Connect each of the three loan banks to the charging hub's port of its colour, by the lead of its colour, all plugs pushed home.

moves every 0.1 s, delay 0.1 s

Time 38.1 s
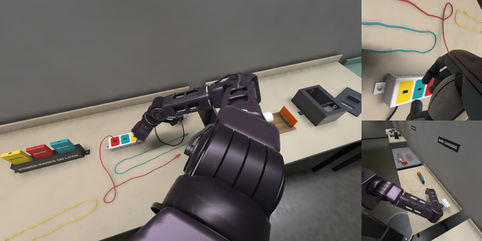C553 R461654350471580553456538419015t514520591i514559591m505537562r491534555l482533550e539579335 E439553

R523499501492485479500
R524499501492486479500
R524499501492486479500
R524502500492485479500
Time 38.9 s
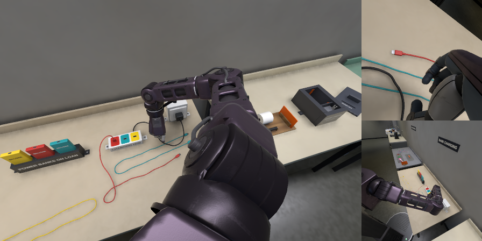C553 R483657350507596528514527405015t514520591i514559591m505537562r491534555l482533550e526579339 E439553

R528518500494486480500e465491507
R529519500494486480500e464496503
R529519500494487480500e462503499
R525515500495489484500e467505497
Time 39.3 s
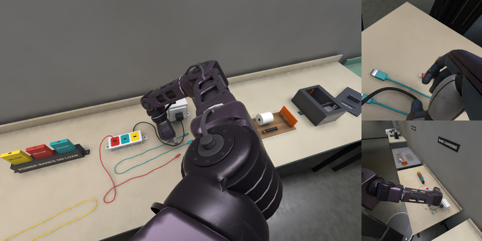C553 R493664350525594523536513407015t514520591i514559591m505537562r491534555l482533550e515577340 E439553

R518510500496492489500e476505496
R510505499498496494500
R504502499500498497500
hold
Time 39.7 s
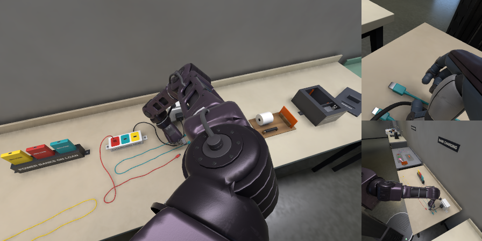C553 R501669351538590521547500412015t514520591i514559591m505537562r491534555l482533550e505579339 E439553

hold
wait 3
R501499498
hold
hold
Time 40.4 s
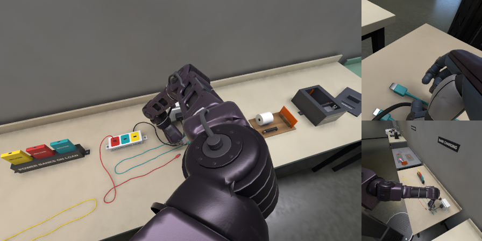C553 R502669351538590521548500412015t514520591i514559591m505537562r491534555l482533550e505579339 E439553

hold
R504502499
R508504500500501500500e500501500
R516508501500502500500e501502500
R520511501500502500500
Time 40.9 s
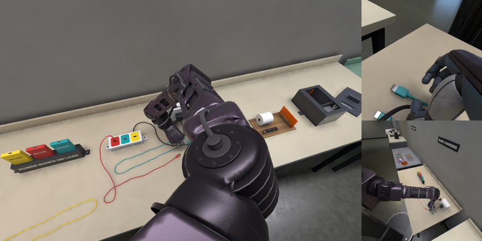C553 R504670351539590521547500412015t514520591i514559591m505537562r491534555l482533550e506580339 E439553

R522513500499502500500
R519514500499502500500
R511515500
R503514498t501501500
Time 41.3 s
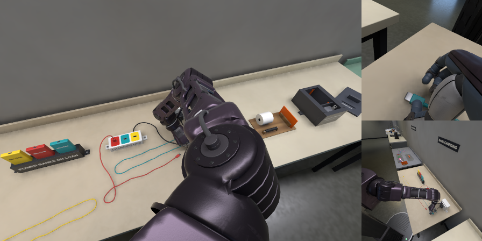C553 R512676352539590519544499410016t514519591i514559591m505537562r491534555l482533550e507584337 E439553

R497510496
R494506495
R493504495
R494504495
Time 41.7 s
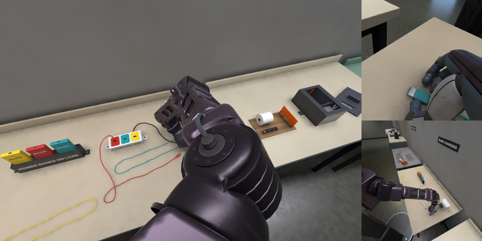C553 R511680351539590519544500410016t516519591i514559591m505537562r491534555l482533550e505587336 E439553

R496504496t498502499
R497504497500500500500t496502500
hold
Rt495503500i499501502
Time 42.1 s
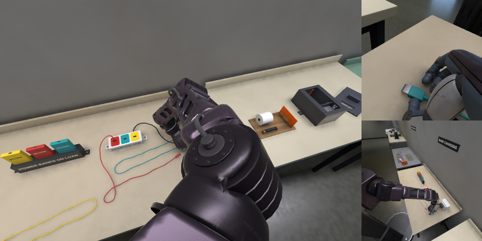C553 R510680350539590520544500410016t517519590i515558590m505537562r491534555l482533550e504588336 E439553

Rt494503500
Rt493503499
Ri498501502
Rt497502500i500496501
Rt498500500
Ri500496501
Ri500496501
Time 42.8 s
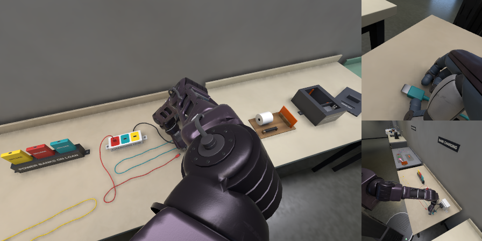C553 R510680350539590520544500410014t516520590i515555591m505536562r491534555l482533550e504588336 E439553

Ri500496501
Ri500496501
Ri500496501
Ri500496501
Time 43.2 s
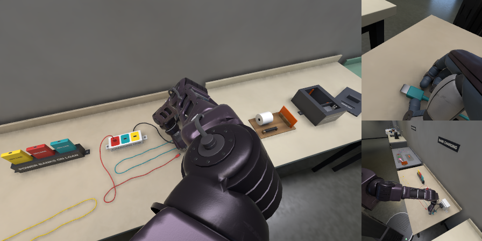C553 R510680350539590519544500410012t517519590i515550591m505536562r491534555l482533550e504588336 E439553

Ri500496501
Ri500496501
Ri500496501
Ri500496501
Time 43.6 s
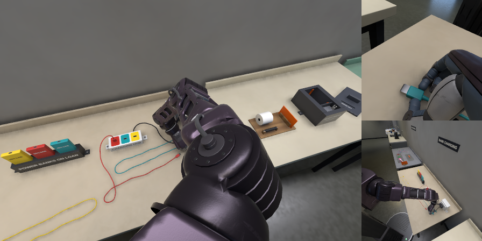C553 R510680350539590520544500410009t517519590i516546591m505536562r491534555l482533550e504588336 E439553

Ri500498501
Rt498511497i502492496m500500499r500500499
Rt500522491i504484488m500500497r500500498l500500498
Rt501529484i506479480
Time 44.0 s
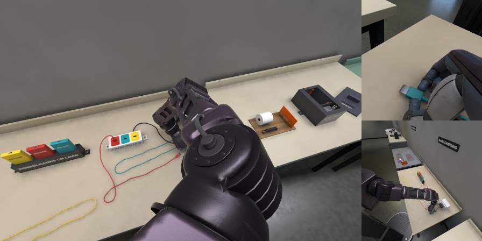C553 R509680350539590520544500410007t517520591i516544591m505536561r491534555l482533550e504588336 E439553

R500502499t501529483i506477480m500500497r500500498l501500498
R500501498t500528482i506476479m500500497r500500498l501501498
R500497498t500528480i506475477r500500498
R500490498500501501500t501529479i507474476m500500497r500500498l500500498
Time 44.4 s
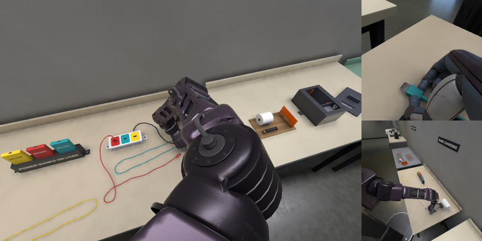C553 R509680350539590520544500410005t518524592i515546593m505537557r492534552l483533547e505587336 E439553

R499481498501504504500
R496473497503506507500t500527480m500500498r500500498l500500498e522468515
R494468496504508510500t500523484i506476480m500500498r500500498e529463514
R493464496504510512500t499519488i505479484m500500498r500501498l500501498e535463511
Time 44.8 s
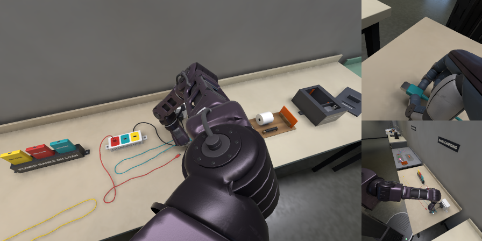C553 R508670349532592520537507407004t518525592i515547593m505537554r492534549l482533544e513575341 E439553

R492463496505511513500t499518489i505480485m500501498r500501498
R493466496505511512500t499521487i505478483
R494472497504509510500t500523484i506476480r500501499l500501499
R496480497502506507500t501526482i507474477
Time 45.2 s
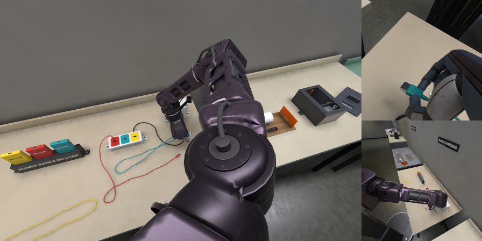C553 R504656348519595523521519404005t518525592i515546593m505538552r492535548l482534543e528563342 E439553

R497488498501504504500i506475478
Rt499521487i505478483m500501499r500501499l500501499
Rt498516490i504481487
Rt499516491i504482488
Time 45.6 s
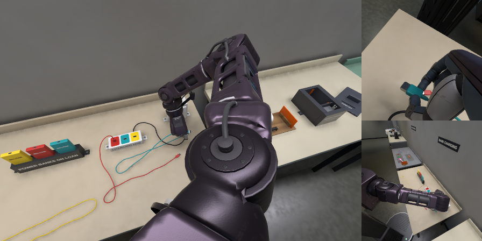C553 R503653348517596523517520404005t518525592i515546593m505538552r492536547l482535542e532561342 E439553

Rm500500501
hold
hold
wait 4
R497499499501501502500
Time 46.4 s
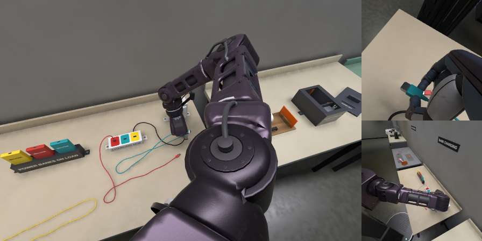C553 R503654348517596523517520404005t517524592i515546594m505538552r492537546l481536542e532561342 E439553

R494498499502502504500
R488497499503505507500
R483497499504507510500
R477496498506510514500
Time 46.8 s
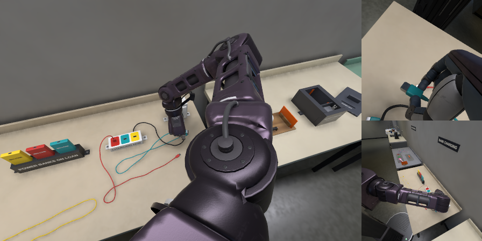C553 R499653348509596526509525404005t517524592i515546594m505538552r492537546l481536542e534560341 E439553

R474496498507511516500
R472495498507512518500
R472495498507512518500t501519489i505480485l500500501
R472496498508512517500t501522487i506478483
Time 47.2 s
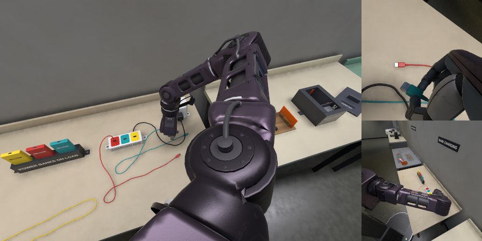C553 R489651348494594534489533406005t517524592i515546594m505538552r492537546l481536542e537559341 E439553

R473496498508511517500t501524485i506477480
R473496498507511517500t501527482i507475477
R472496498507512517500t502529479i508474474
R472496498508512517500t502530478i508473473
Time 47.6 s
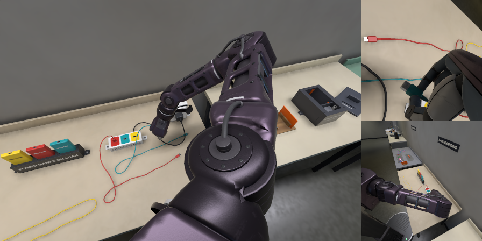C553 R477650348479586546465538414005t518524592i515546593m505538552r492537547l481536543e540558340 E439553

R472497498508511517500
R474497497507510516500t501528480
R476497496505509514500
R477498497505509514500t501525484
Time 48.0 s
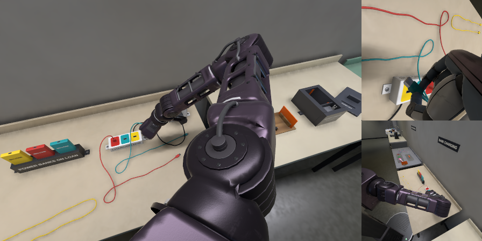C553 R466648348469575559444536425003t518527590i515547594m505538552r492537547l481536543e539560340 E439553

R474501498506510515500t500521488i507474478e497523497
R471503499507511516500t500516491i506477482m500500499r499500499l500500499e496531495
R469505500508512517500t500517491e494536493
R467507501508512517500t500521488i506476479l501500500e490542490
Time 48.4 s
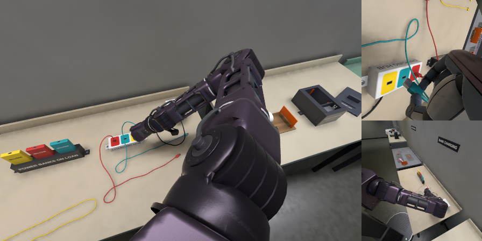C553 R455649348464563569428528437004t518526591i515546594m505538552r491536546l481536542e537569339 E439553

R465510500508512517500t501524486i507475477m500500501r500500501e487546486
R467512501507511516500t501526483i507473474e484546483
R470511500507510515500t502527482i508472472
R476509500506508512500
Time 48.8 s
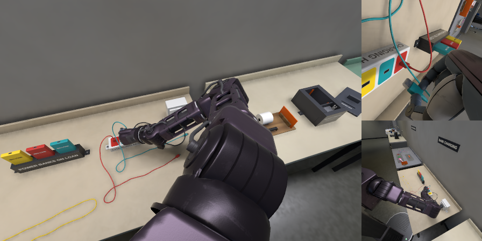C553 R442653349463547580414515451004t518526591i515546594m505538552r491536547l482536542e532586334 E439553

R483505500504506508500
R489503500503504505500t500524485i507473474
R495501499t499520489i506476479m500500499r500500499
Rt499515493i505479484r500501499l500500499
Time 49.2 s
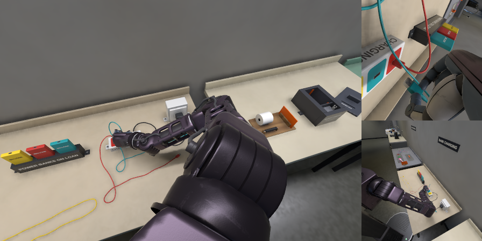C553 R435655349465539585409508459004t518526591i515546594m505538552r491536547l482536542e527597329 E439553

Rt499513494i505481486
hold
Rt499515493i504482486m500500501r500499500l500500501
hold
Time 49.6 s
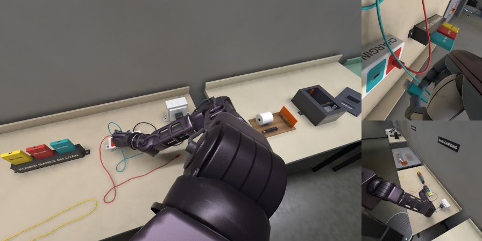C553 R435655349465539585409508459005t518524592i515546593m505538552r491537546l481536542e527598328 E439553

hold
R499500500
hold
hold
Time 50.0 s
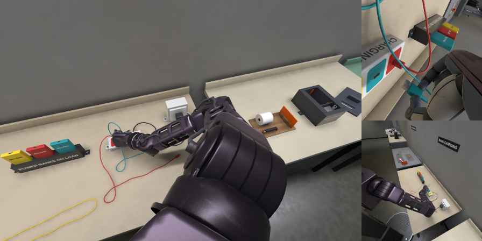C553 R435655349465539585409508459005t517524592i516546593m505538553r492536546l481536542e527598328 E439553

R498502500501500498500
R497506502502501496500
R495512505504502493500
R494516506505502491500
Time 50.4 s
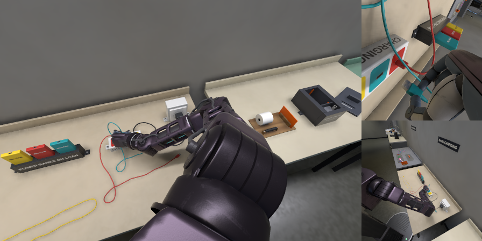C553 R434657351468538587409514460005t517524592i516546593m505538553r492536546l481536542e524599328 E439553

R495517505504502491500
R496515504503502494500
R498509502502501497500
R500505500
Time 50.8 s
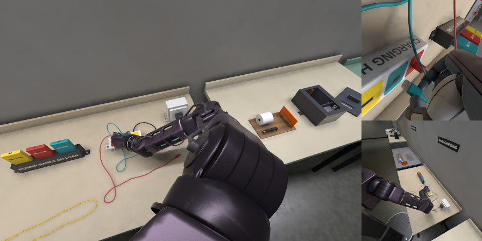C553 R433663353473537589410523463005t517524592i516546593m505538553r492536546l481536542e520601327 E439553

R501502499
hold
hold
hold
R499499500499499502500
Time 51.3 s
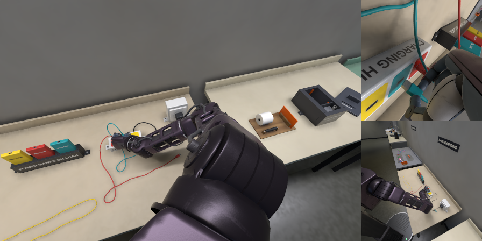C553 R433664353473537589410524463005t517524592i516546593m505538553r492536546l481536542e519602326 E439553

R499499500499498504500
R500500501499496508500
R500500502498495510500
R500500501498496509500
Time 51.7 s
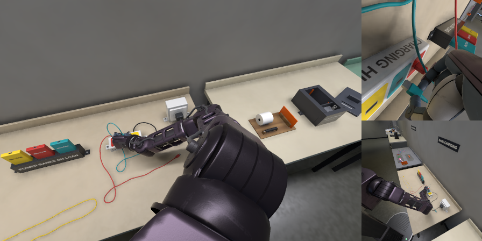C553 R433664353467536587410516459005t517524592i516546593m505538553r492536546l481536542e521603325 E439553

R500500500499497506500
Rt501515493
R499499500500499501500
R499499500
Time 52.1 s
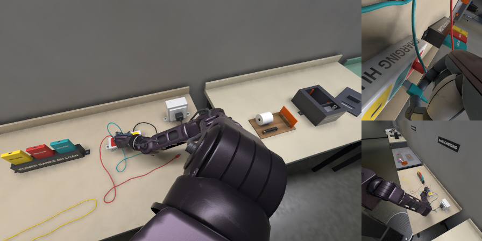C553 R432664354461535585411509456005t518524592i516546593m505538553r492536546l481536542e523605323 E439553

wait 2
R500500499
R500501499
R500502500
R500502500
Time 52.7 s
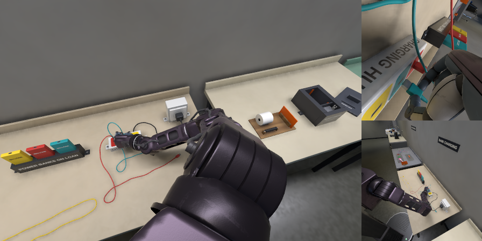C553 R432664354461534585411509456005t518524592i516545593m505538553r492536546l481536542e522605323 E439553

R500503499
R500503498
R500502499
R500502499
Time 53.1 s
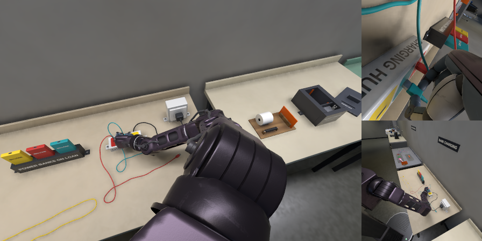C553 R432665354461534585411509456005t518524592i516546593m505538553r492536546l481536542e522605322 E439553

Rt501517492i505481485
Rt501520491i505479483
Rt502522488i506478480
Rt502525486i507476477
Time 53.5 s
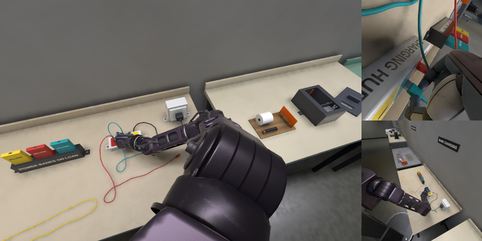C553 R432666354461534585411509456005t518524592i515545593m505538553r492536546l481536542e522606322 E439553

Rt502527484i507475475
R500501498t502529481i508474472
R500501497
R500501496t502528482i508473472
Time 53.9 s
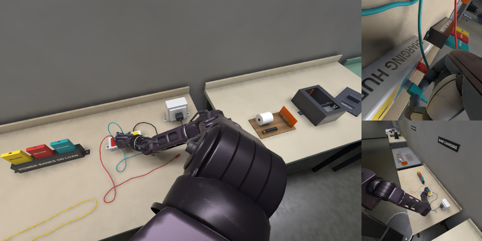C553 R432666354461534585411509456004t518525591i515546593m505538553r492536546l481536542e522606322 E439553

R501502495
R501502494
R501502494
R501502495
